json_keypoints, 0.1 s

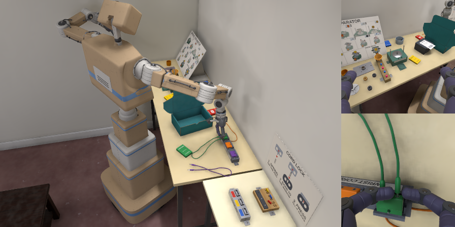R 310 -542 30, -10 -17 -98, 47 86 -20, 10, tips 0 -14 130, 0 13 131. L 285 420 395, 47 -75 -46, -82 -57 8, 126, tips 0 75 146, 0 -74 147. Base. Camera -647 -1243 1159, 49 60 -63, 76 -65 -3
{"right": {"points": [321.7, -521.1, 147.4, 303.0, -554.6, 32.7, 317.1, -528.9, 26.8], "thumb": [0.0, -13.6, 129.7], "index": [0.0, 12.9, 130.5]}, "left": {"points": [228.4, 509.6, 451.0, 225.2, 378.3, 401.3, 345.0, 461.1, 389.4], "thumb": [0.0, 74.6, 146.0], "index": [0.0, -74.1, 146.5]}, "base": [0.0, 0.0, 0.000]}

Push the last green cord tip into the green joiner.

{"right": {"points": [317.1, -513.1, 145.6, 295.3, -551.7, 32.9, 310.5, -524.7, 25.3], "thumb": [0.0, -14.8, 130.0], "index": [0.0, 13.9, 130.9]}, "left": {"points": [228.6, 509.4, 451.0, 225.5, 378.1, 401.2, 345.3, 460.9, 389.5]}, "base": [0.1, 0.1, 0.000]}
